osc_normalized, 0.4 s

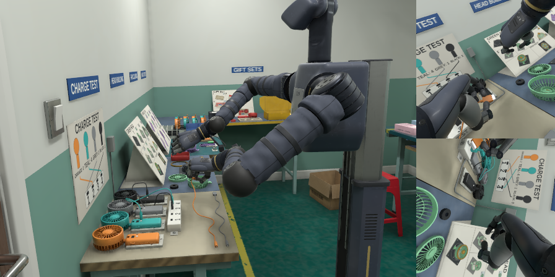R 563 -329 149, 66 -49 -57, 59 80 0, 7, tips 18 31 107, 18 63 108, 7 44 74, -10 40 66, -21 39 60. L 480 -129 93, 40 -33 -85, -86 19 -48, 3, tips 18 -33 106, 19 -60 108, 7 -44 64, -10 -41 57, -21 -41 52. Base. Camera 397 1113 521, 1 -98 -21, -100 -1 -3

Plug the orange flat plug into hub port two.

[-0.029, 0.310, -0.047, -0.021, -0.031, 0.125, 0.85, 0.000, 0.000, 0.000, 0.000, 0.000, 0.000, 0.000, 0.000, 0.000, 0.000, 0.000, 0.000, 0.000, 0.000, 0.000, 0.115, 0.282, 0.173, 0.319, -0.516, -0.261, 1.00, 0.003, -0.008, 0.000, 0.004, 0.005, -0.005, 0.000, -0.006, -0.005, -0.003, -0.007, -0.006, -0.002, -0.006, -0.006, 0.000, 0.000, 0.000]
